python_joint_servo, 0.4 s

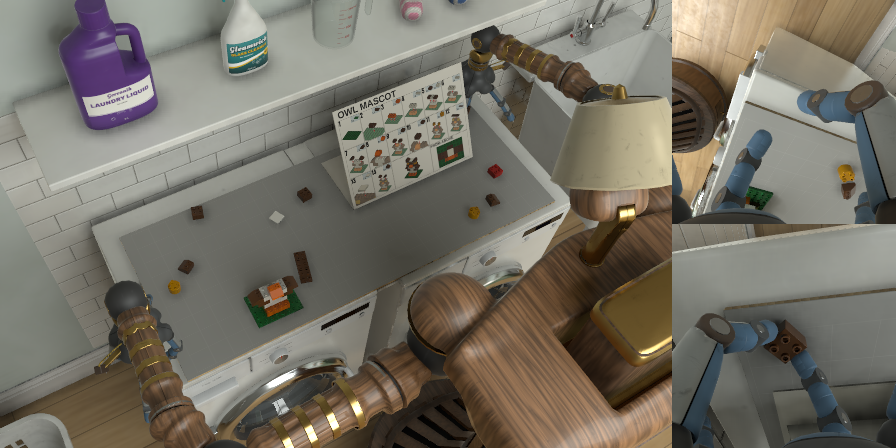R joints 44 81 -97 55 87 -79 -116, 835 -468 33, 0 1 -100, -61 79 0, 27, tips 0 -23 179, 146 0 157, 0 24 180, -145 0 158. L joints 98 89 -97 100 88 -83 -109, 476 713 121, 0 0 -100, 36 93 0, 44, tips 0 32 178, 146 0 158, 0 -32 179, -146 0 157. Torso joints 345. Base. Camera -266 742 1674, 46 -32 -83, -50 -86 5
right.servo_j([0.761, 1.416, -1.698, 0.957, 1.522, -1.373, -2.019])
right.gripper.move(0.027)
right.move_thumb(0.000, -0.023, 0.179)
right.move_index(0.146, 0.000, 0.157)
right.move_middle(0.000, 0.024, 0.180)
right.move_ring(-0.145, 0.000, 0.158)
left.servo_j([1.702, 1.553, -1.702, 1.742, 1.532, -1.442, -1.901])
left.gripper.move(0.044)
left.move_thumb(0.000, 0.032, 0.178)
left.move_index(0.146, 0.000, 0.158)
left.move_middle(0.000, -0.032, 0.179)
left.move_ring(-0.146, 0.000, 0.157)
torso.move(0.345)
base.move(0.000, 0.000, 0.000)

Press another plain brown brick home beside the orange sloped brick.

right.servo_j([0.778, 1.437, -1.682, 0.993, 1.524, -1.400, -2.004])
right.gripper.move(0.010)
right.move_thumb(0.000, 0.001, 0.165)
right.move_index(0.134, 0.000, 0.166)
right.move_middle(0.000, -0.009, 0.157)
right.move_ring(-0.133, 0.000, 0.167)
left.servo_j([1.703, 1.553, -1.701, 1.743, 1.532, -1.442, -1.901])
left.move_index(0.145, 0.000, 0.158)
left.move_ring(-0.145, 0.000, 0.158)
